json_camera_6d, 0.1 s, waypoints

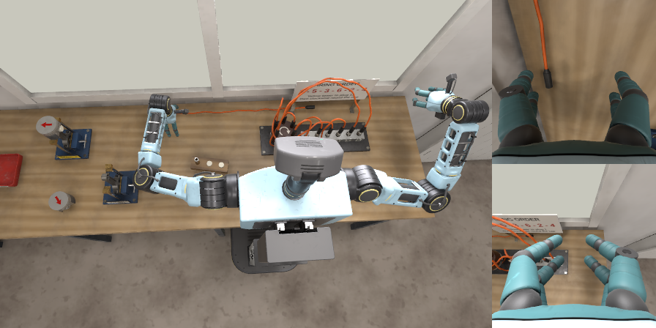R 634 -247 1047, -6 -44 90, 100 -5 4, 32, tips 18 -24 131, 19 24 131, -19 24 131, -19 -24 131. L -337 -199 1354, -2 16 99, 6 99 -16, 112, tips 18 66 131, 19 -66 131, -19 -66 131, -19 66 131. Base. Camera 1306, 2 -31 -95
{"right": {"position": [0.634, -0.247, 1.047], "rotation": [-0.033, -0.897, -0.440, 0.998, -0.054, 0.035], "gripper": 0.032, "thumb": [0.018, -0.024, 0.131], "index": [0.019, 0.024, 0.131], "middle": [-0.019, 0.024, 0.131], "ring": [-0.019, -0.024, 0.131]}, "left": {"position": [-0.337, -0.199, 1.354], "rotation": [0.998, -0.051, 0.032, 0.055, 0.986, -0.160], "gripper": 0.112, "thumb": [0.018, 0.066, 0.131], "index": [0.019, -0.066, 0.131], "middle": [-0.019, -0.066, 0.131], "ring": [-0.019, 0.066, 0.131]}, "base": [0.000, 0.000, 0.000]}

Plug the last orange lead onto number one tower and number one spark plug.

{"right": {"position": [0.634, -0.247, 1.047], "rotation": [-0.033, -0.897, -0.441, 0.998, -0.054, 0.036], "gripper": 0.032, "thumb": [0.018, -0.024, 0.131], "index": [0.019, 0.024, 0.131], "middle": [-0.019, 0.024, 0.131], "ring": [-0.019, -0.024, 0.131]}, "left": {"position": [-0.337, -0.203, 1.382], "rotation": [0.998, -0.049, 0.036, 0.056, 0.972, -0.230], "gripper": 0.111, "thumb": [0.018, 0.066, 0.131], "index": [0.019, -0.066, 0.131], "middle": [-0.019, -0.066, 0.131], "ring": [-0.019, 0.066, 0.130]}, "base": [0.000, 0.000, 0.000]}
